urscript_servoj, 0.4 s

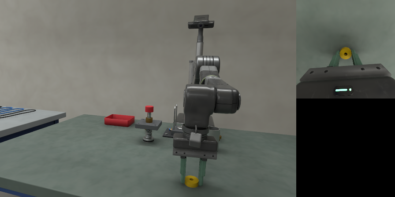R joints -7 75 22 0 83 0, 820 24 14, 0 0 -100, 13 -99 0, 36. Torso joints 446. Base. Camera 1302 32 300, -95 -28 -14, -28 96 3
servoj([-0.1181, 1.3153, 0.3791, -0.0042, 1.4451, -0.0075])
rq_move(171)
set_torso([0.446])
set_base([0.000, 0.000, 0.0000])

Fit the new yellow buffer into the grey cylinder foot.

servoj([-0.1183, 1.2895, 0.3828, -0.0044, 1.4668, -0.0066])
rq_move(190)
